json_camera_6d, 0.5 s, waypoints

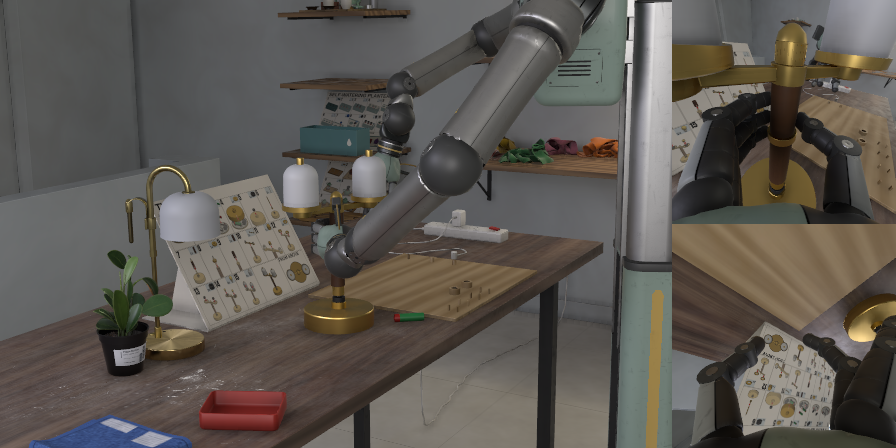R 82 -25 2358, -28 95 14, 20 20 -96, 44, tips 0 -32 145, 23 103 129, 0 30 147, -23 101 130. L 3 19 2081, -6 -19 98, 100 -4 5, 22, tips 0 19 144, 23 -20 146, 0 -21 146, -23 -24 146. Base. Camera 653, -2 -98 -21
{"right": {"position": [0.082, -0.025, 2.358], "rotation": [0.939, 0.245, 0.241, 0.196, 0.196, -0.961], "gripper": 0.044, "thumb": [0.000, -0.032, 0.145], "index": [0.023, 0.103, 0.129], "middle": [0.000, 0.030, 0.147], "ring": [-0.023, 0.101, 0.130]}, "left": {"position": [0.003, 0.019, 2.081], "rotation": [-0.030, -0.980, -0.196, 0.998, -0.041, 0.050], "gripper": 0.022, "thumb": [0.000, 0.019, 0.144], "index": [0.023, -0.020, 0.146], "middle": [0.000, -0.021, 0.146], "ring": [-0.023, -0.024, 0.146]}, "base": [0.000, 0.000, 0.000]}

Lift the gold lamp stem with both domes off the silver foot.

{"right": {"position": [0.081, -0.025, 2.358], "rotation": [0.940, 0.239, 0.245, 0.201, 0.195, -0.960], "gripper": 0.043, "thumb": [0.000, -0.032, 0.145], "index": [0.023, 0.104, 0.129], "middle": [0.000, 0.029, 0.147], "ring": [-0.023, 0.103, 0.129]}, "left": {"position": [0.007, 0.018, 2.082], "rotation": [-0.028, -0.980, -0.198, 0.895, -0.113, 0.432], "gripper": 0.008, "thumb": [0.000, -0.010, 0.129], "index": [0.023, -0.002, 0.140], "middle": [0.000, -0.002, 0.140], "ring": [-0.023, -0.005, 0.140]}, "base": [0.000, 0.000, 0.000]}
